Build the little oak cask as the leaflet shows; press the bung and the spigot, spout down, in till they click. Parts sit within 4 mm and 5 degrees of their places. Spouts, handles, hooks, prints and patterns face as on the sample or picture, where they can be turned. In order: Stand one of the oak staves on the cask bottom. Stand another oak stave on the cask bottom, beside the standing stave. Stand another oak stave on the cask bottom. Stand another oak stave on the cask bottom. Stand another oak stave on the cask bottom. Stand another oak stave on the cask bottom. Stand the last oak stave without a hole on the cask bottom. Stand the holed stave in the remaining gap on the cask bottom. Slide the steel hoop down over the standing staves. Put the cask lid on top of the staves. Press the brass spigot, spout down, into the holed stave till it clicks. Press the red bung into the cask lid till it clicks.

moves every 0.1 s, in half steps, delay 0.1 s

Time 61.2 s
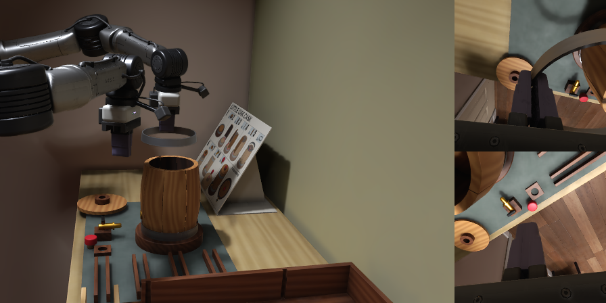C516 R445575497500600497493497400000e421533420 L464574557497599514523514404004e404517603

R486496485502464502500 L516500414
L510500443
R500500502500498500500 L505500473
hold
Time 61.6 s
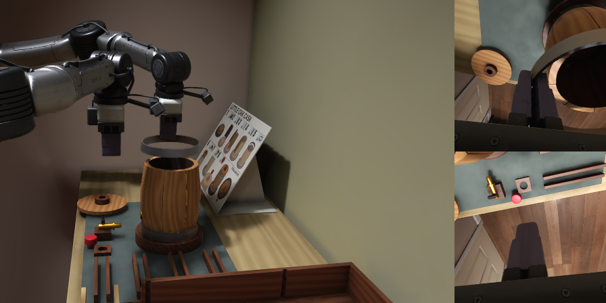C516 R442574493500600500523500403000e418534415 L467575538497599514523514404004e407521585

hold
hold
R518506496 L503514494
R539514492 L505530487
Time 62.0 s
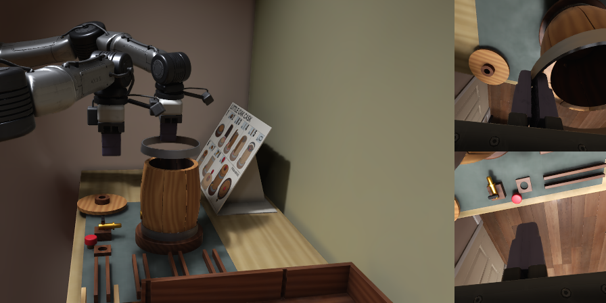C516 R442574493500600500523500403000e418534415 L467575537497599514523514404004e407521584

R565524487498500500500 L503534488
R583532488 L501526494498500500500
R596536492498500498500e521510530 L502520500
R598536498498500498500e526506540 L502518500
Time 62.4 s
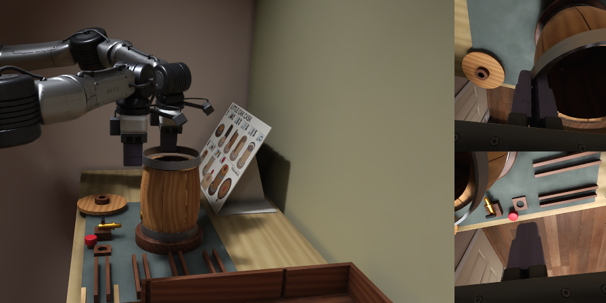C516 R456579491500600499523499403000e420536417 L468581535497599513523514404004e408525582

R588530511498500498500
R575526525498500498500 L500502500
R557518528
R539512526498502498500
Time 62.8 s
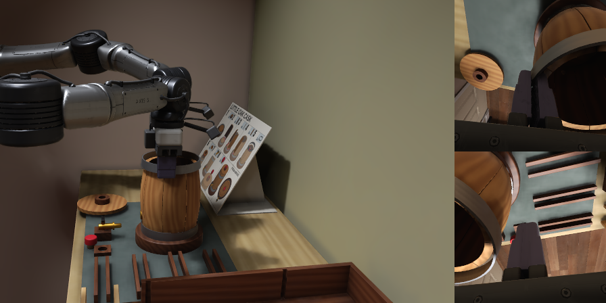C516 R472585493500600498523498403000e426538427 L468583535497599513523514404004e408526582

R520506514
hold
R502500500
hold
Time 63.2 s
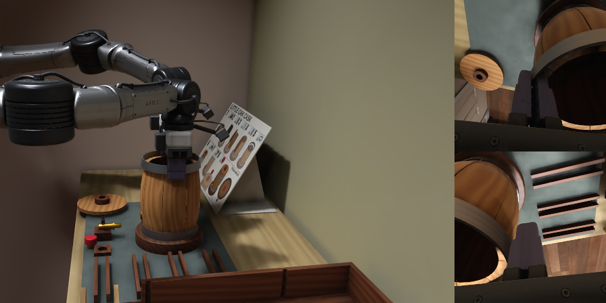C516 R477587497501600496523496403000e428539432 L468583535497599513523514404004e408526582

R500498502
R499498506
R497498510
R497498514 L500498498
R497498514 L499498494
